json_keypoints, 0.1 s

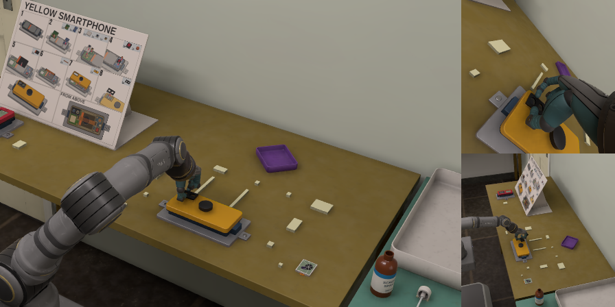R 504 -96 36, 1 0 -100, 100 -1 1, 10, tips 14 23 89, 21 55 92, 5 38 53. Base. Camera -620 -791 991, 75 39 -53, 49 -87 6
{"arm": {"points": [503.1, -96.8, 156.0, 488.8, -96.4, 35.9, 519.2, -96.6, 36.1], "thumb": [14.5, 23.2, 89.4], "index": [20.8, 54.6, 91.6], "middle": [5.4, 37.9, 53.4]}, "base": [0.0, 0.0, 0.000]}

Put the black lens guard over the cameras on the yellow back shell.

{"arm": {"points": [503.2, -96.3, 147.0, 493.2, -96.1, 27.0, 513.2, -96.1, 27.0], "thumb": [15.6, 38.7, 82.7], "index": [17.5, 38.3, 82.9], "middle": [5.4, 37.4, 52.9]}, "base": [-0.1, 0.0, 0.000]}
